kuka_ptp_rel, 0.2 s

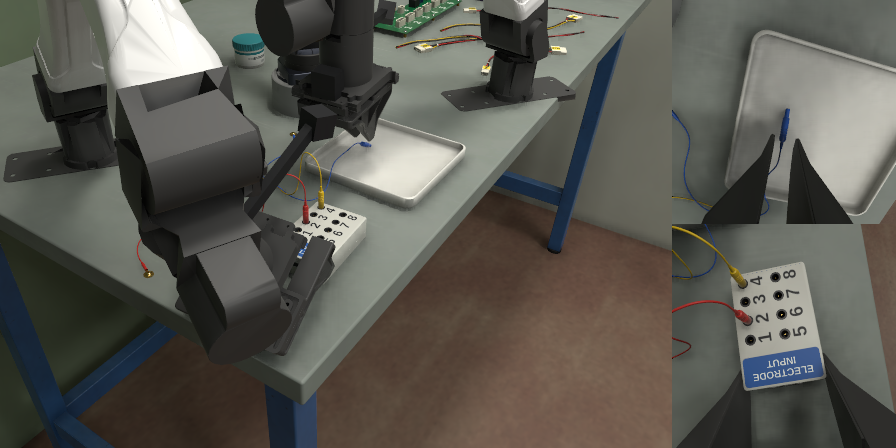R joints 13 38 90 69 61 56, 355 -116 870, -36 42 -84, 75 67 1, 60. L joints 66 20 101 62 89 17, 168 22 888, -4 4 -100, 76 65 0, 17. Camera 792 -233 1245, -76 27 -60, 33 95 1

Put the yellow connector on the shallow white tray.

R: GRIP(49.5)
L: PTP_REL {A1 0.02, A2 -5.44, A3 0.08, A4 -1.01, A5 2.08, A6 0.27}
